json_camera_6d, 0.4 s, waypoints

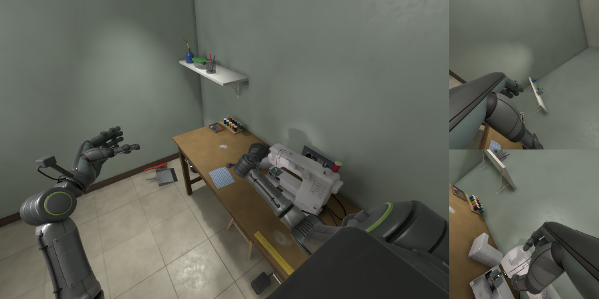R 186 46 979, 45 38 81, 19 -92 33, 39, tips 18 17 148, 18 95 149, 7 52 88, -12 48 78, -26 46 71. L -310 -33 585, 70 -45 55, 71 41 -58, 114, tips 18 13 147, 25 -124 148, 5 -124 149, -15 -125 145, -33 -123 122. Head -34 38. Camera 929, 0 -79 -62
{"right": {"position": [0.186, 0.046, 0.979], "rotation": [-0.874, -0.003, 0.486, 0.189, -0.923, 0.334], "gripper": 0.039, "thumb": [0.018, 0.017, 0.148], "index": [0.018, 0.095, 0.149], "middle": [0.007, 0.052, 0.088], "ring": [-0.012, 0.048, 0.078], "little": [-0.026, 0.046, 0.071]}, "left": {"position": [-0.310, -0.033, 0.585], "rotation": [-0.033, -0.797, -0.603, 0.710, 0.405, -0.575], "gripper": 0.114, "thumb": [0.018, 0.013, 0.147], "index": [0.025, -0.124, 0.148], "middle": [0.005, -0.124, 0.149], "ring": [-0.015, -0.125, 0.145], "little": [-0.033, -0.123, 0.122]}, "head": [-0.594, 0.663]}

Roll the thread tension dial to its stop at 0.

{"right": {"position": [0.157, 0.043, 0.968], "rotation": [-0.884, -0.016, 0.467, 0.210, -0.907, 0.366], "gripper": 0.039, "thumb": [0.018, 0.017, 0.148], "index": [0.018, 0.095, 0.149], "middle": [0.007, 0.051, 0.088], "ring": [-0.012, 0.048, 0.078], "little": [-0.025, 0.046, 0.071]}, "left": {"position": [-0.310, -0.033, 0.585], "rotation": [-0.033, -0.796, -0.604, 0.710, 0.406, -0.575], "gripper": 0.114, "thumb": [0.018, 0.013, 0.147], "index": [0.025, -0.124, 0.148], "middle": [0.005, -0.124, 0.149], "ring": [-0.015, -0.125, 0.145], "little": [-0.033, -0.123, 0.122]}, "head": [-0.594, 0.663]}
